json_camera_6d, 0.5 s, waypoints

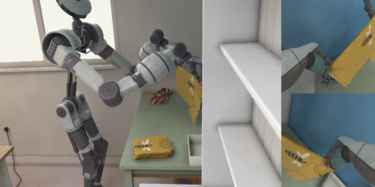R 360 -87 1712, 24 90 37, 94 -30 13, 0, tips 20 45 154, 30 64 155, 5 65 155. L 274 -208 2046, 23 90 38, -97 17 19, 0, tips 22 -47 154, 31 -65 156, 6 -63 153. Base. Camera 1685, -7 -93 -35
{"right": {"position": [0.360, -0.087, 1.712], "rotation": [-0.227, -0.316, 0.921, 0.945, -0.300, 0.130], "gripper": 0.000, "thumb": [0.020, 0.045, 0.154], "index": [0.030, 0.064, 0.155], "middle": [0.005, 0.065, 0.155]}, "left": {"position": [0.274, -0.208, 2.046], "rotation": [-0.105, 0.411, -0.905, -0.968, 0.168, 0.188], "gripper": 0.000, "thumb": [0.022, -0.047, 0.154], "index": [0.031, -0.065, 0.156], "middle": [0.006, -0.063, 0.153]}, "base": [0.000, 0.000, 0.000]}

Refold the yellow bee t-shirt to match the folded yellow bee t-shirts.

{"right": {"position": [0.377, -0.068, 1.724], "rotation": [-0.232, -0.316, 0.920, 0.944, -0.302, 0.134], "gripper": 0.000, "thumb": [0.025, 0.080, 0.139], "index": [0.028, 0.042, 0.145], "middle": [0.006, 0.054, 0.149]}, "left": {"position": [0.290, -0.188, 2.058], "rotation": [-0.105, 0.412, -0.905, -0.968, 0.167, 0.189], "gripper": 0.000, "thumb": [0.025, -0.081, 0.139], "index": [0.028, -0.040, 0.144], "middle": [0.007, -0.056, 0.149]}, "base": [0.000, 0.000, 0.000]}
